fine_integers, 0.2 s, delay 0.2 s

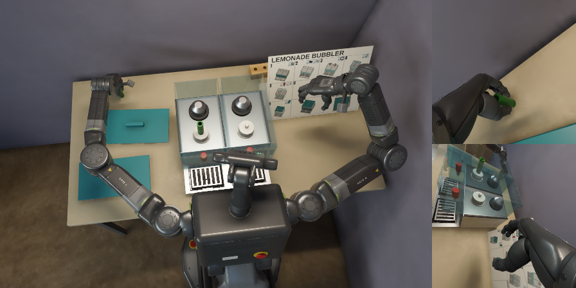R 436 -312 303, -4 -6 -100, 58 82 -7, 62, tips 15 8 125, 24 85 126, 7 85 125, -10 40 66, -22 39 59. L 724 429 40, -5 0 -100, -100 0 5, 17, tips 15 -30 125, 24 -62 126, 6 -63 126, -10 -40 66, -22 -39 59. Base. Camera -81 99 1343, 36 -5 -93, -12 -99 1
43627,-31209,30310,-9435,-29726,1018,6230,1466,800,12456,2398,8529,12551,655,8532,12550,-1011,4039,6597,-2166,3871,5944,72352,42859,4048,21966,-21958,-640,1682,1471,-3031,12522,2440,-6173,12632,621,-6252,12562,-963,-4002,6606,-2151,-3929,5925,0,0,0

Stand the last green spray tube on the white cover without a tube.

43626,-31209,30307,-9437,-29728,1026,6242,1470,809,12458,2396,8546,12551,652,8549,12553,-1014,4043,6596,-2138,3865,5947,72353,42862,4024,21964,-21954,-646,20,1568,-4199,12124,2322,-5542,12418,622,-5925,12369,-963,-4002,6306,-2051,-3929,5625,-5,-1,0
